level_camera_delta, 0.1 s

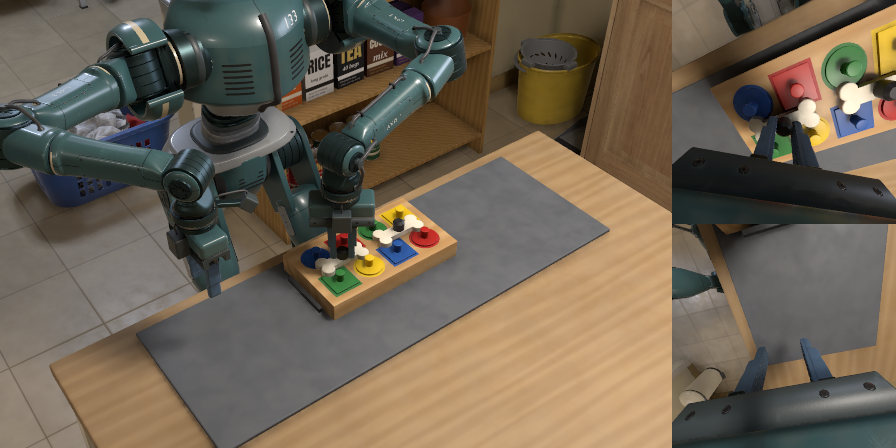R -224 933 961, 0 100 1, 59 1 -81, 45. L -5 999 1099, 0 100 0, 100 0 1, 21. Base. Camera 1073, -1 65 76, 100 2 0

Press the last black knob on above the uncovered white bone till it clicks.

R500500500 L500498500500500500491 B500500500
